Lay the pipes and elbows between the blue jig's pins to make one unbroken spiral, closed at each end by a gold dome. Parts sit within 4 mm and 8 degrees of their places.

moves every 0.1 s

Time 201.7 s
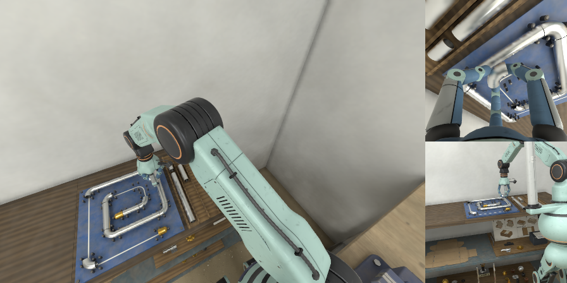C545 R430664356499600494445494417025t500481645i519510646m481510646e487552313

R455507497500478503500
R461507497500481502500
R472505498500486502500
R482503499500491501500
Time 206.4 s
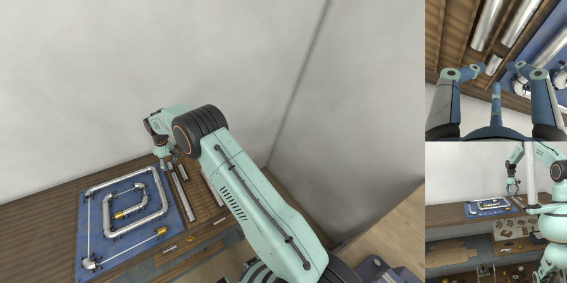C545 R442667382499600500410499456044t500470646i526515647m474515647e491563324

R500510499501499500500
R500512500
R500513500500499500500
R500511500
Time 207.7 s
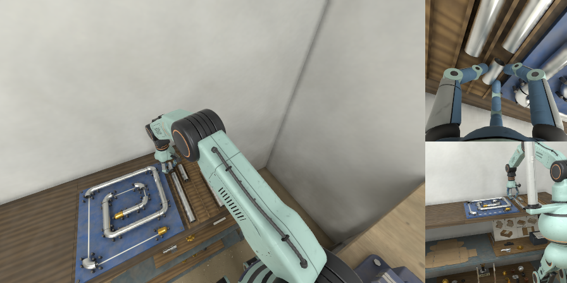C545 R442674382499600500411500455028t500475646i517511644m482511645e490567325

Rt500511496
Rt500511496m509493496
hold
Ri495493497
R500499500
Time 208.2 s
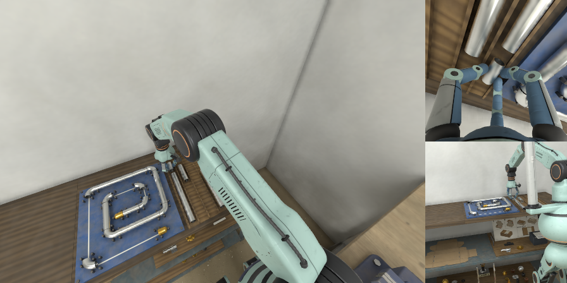C545 R442674382499600500411500455020t500475646i511511643m489510643e490567325

R500494500
R500488499
R499483497
R496479494498500501500
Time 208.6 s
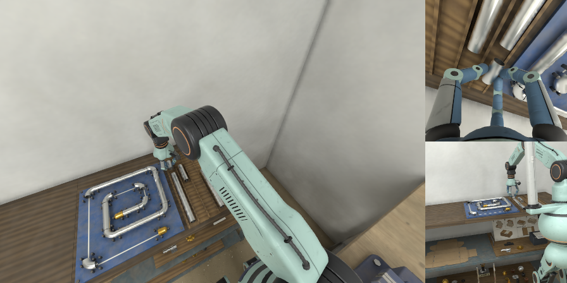C545 R442669381499600500411499455019t500475646i509510642m490510643e491564324

R492476487496500504500
R487477479494500506500
R482486469492501508500
R478495463491501510500
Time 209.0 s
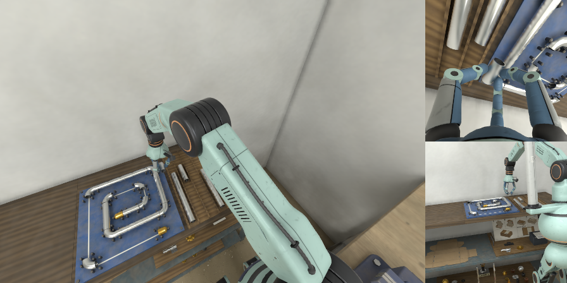C545 R435661370489599490411486456019t500475646i509510642m490510643e492557320

R474499458489501512500
R474500457488501512500
R477503461490501511500
R480507466491501509500
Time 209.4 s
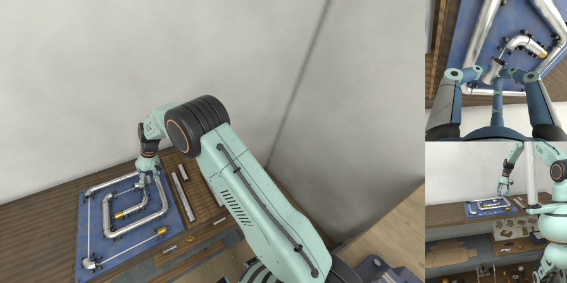C545 R424662352473593476415465461019t500475646i509510642m490510643e491553317

R485508474493500507500
R491506484495500505500
R495503492
R498501498
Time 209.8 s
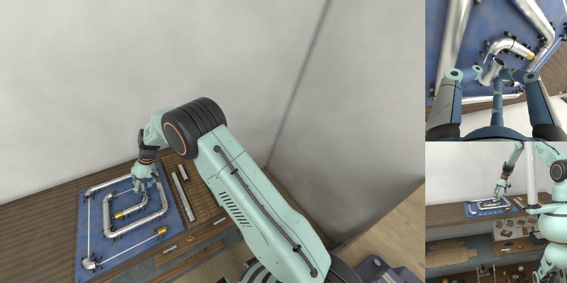C545 R420664346467590471417458464019t500475646i509510642m490510643e489554316

hold
hold
R500502500
R500504500
R500505500499500500500
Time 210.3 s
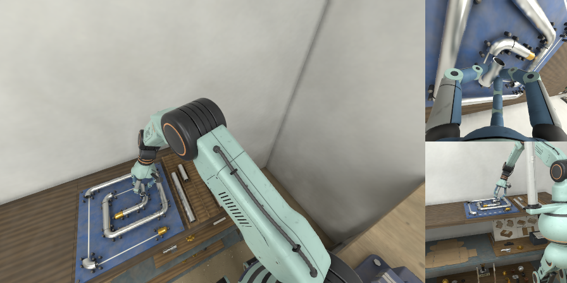C545 R420665345467590471417458464019t500475646i509510642m490510643e489555316

R500505500
R500504501
R499503502
R499503502501500500500
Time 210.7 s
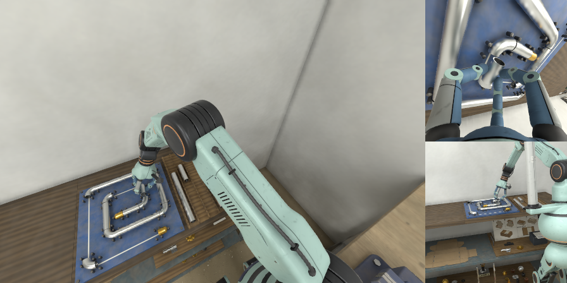C545 R419666346467590470417458464019t500475646i509510642m490510643e488557317

R500504500502500501500
R501507498506500503500
R502510496509500505500
R502510496508500504500
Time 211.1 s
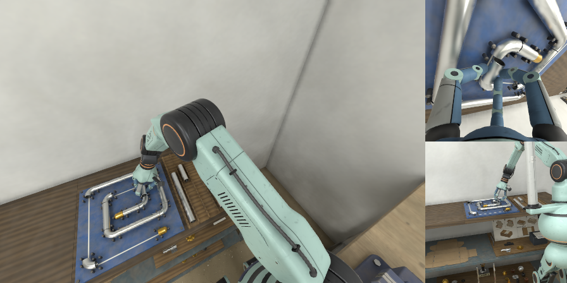C545 R420670345463590477419457461019t500475646i509510642m490510643e489554316

R502508498505500502500
R501505500
R500503500i497495498m503494498
Rt500508497i501497499m499497499
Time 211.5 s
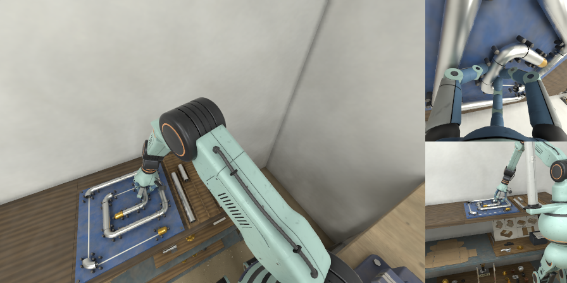C545 R420672345462590481419457459019t500475646i509510642m490510643e489554315

Rt500502499i509501502m492501502
Rt500497501i514504504m487504504
Rt500496501i514504504m486504504
Ri513503503m487503503
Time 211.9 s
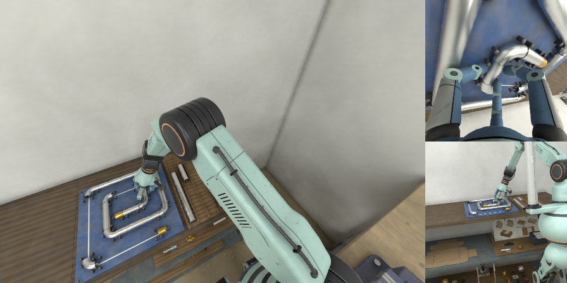C545 R420672345462591481419457459033t500474646i520513646m480513646e488554315

Ri506501501m493501501
Rt500496501i502500500m498500500
Ri499500500m501500500
hold
Rt500496501
R500500500
R500496500t500496501
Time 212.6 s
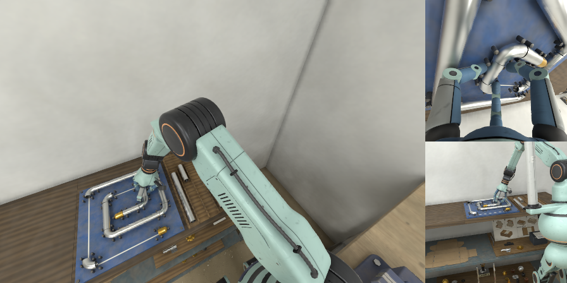C545 R420672345462591481419458459040t500472646i525514646m475514647e489554315

R500490501t500496501
R502484502t500500501
R505480504501500499500t500501500i501500500m499501500
R511479508502500496500
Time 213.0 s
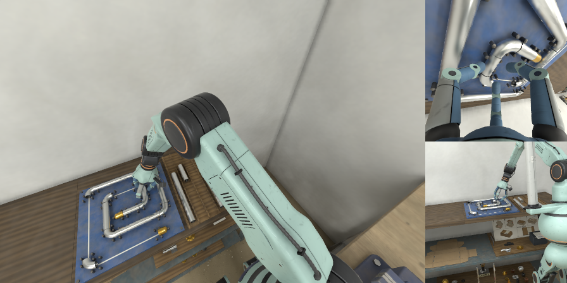C545 R421665346462591482419458459042t500470647i525514646m475514647e491550314

R519482512503500494500
R526490519504499492500
R531499523504499491500
R535502526505500490500
